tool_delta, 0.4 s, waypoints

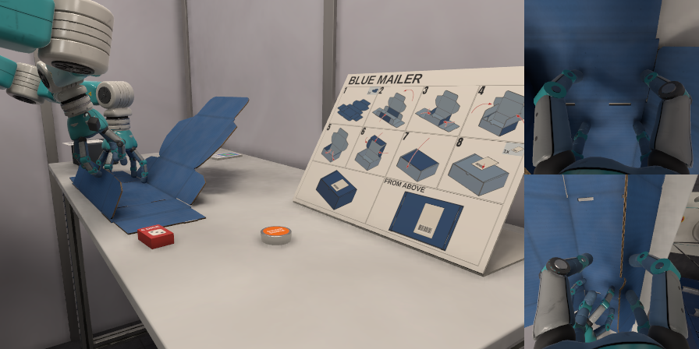R -353 168 913, 28 94 20, -95 23 21, 69, tips 0 -42 123, 40 0 123, 0 40 123, -42 0 123. L -367 230 1049, 0 100 0, 19 0 98, 101, tips 0 58 123, 58 0 123, 0 -57 123, -58 0 123. Base. Camera 244, 0 21 98, 100 2 0

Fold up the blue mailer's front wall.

R539537491487513500502t500500500i501500501m500502501r500500500 L502500509498500500502t500500500i495500501m500498500r499500500 B500500500
